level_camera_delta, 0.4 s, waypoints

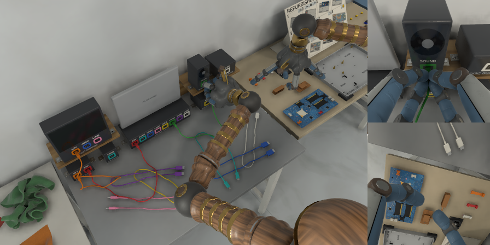R 388 986 945, 0 100 0, -6 0 100, 28, tips 0 -24 163, 145 0 158, 0 24 163, -146 0 157. L 60 1016 963, -48 47 74, 42 -62 66, 6, tips 0 13 179, 13 0 179, 0 -13 179, -13 0 179. Base. Camera 1184, -4 80 60, 100 5 0

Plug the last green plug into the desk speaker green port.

R500500500500500500499t500500500i499500500m500500500r501500500 L494500508501500500494t500500499i499500500m490516491r516490491 B500500500
